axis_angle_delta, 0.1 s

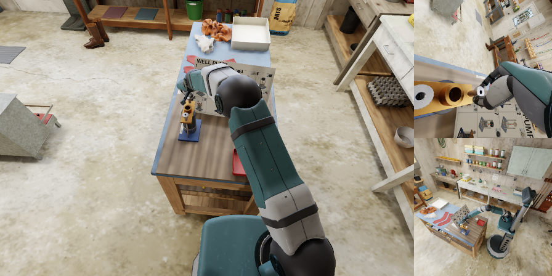R 718 340 217, 22 -19 -96, 66 75 1, 11, tips 16 28 124, 16 64 125, 7 44 64. Base. Head 6 56. Camera 11 180 925, 56 6 -83, 10 -100 0

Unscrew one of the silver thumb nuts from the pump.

position: -0.2 0.0 -0.1; rotation: -0.43 -0.54 0.73 13.8; gripper: 0.0; thumb: 0.0 1.1 -0.3; index: 0.2 -1.2 -0.3; middle: 0.0 0.1 -0.1
base: 0.0 0.0 0.0
head: 0.0 -0.1
